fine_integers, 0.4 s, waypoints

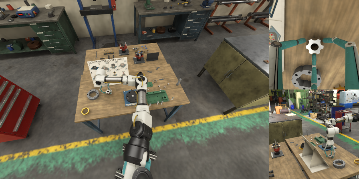R 486 -602 27, 0 0 -100, -12 99 0, 60, tips 0 -36 200, 32 19 199, -31 18 200. Base. Head -76 56. Camera 48 -81 988, 13 -54 -83, -97 -24 0
48561,-60152,2673,1902,-31347,-13,6008,0,-3649,19982,3212,1867,19929,-3089,1783,19986,0,0,0,-13253,9767

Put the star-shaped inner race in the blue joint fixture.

48554,-60155,2677,1903,-31348,-11,2257,0,-897,19459,196,129,19224,-26,-10,19224,-2,0,1,-13248,9768
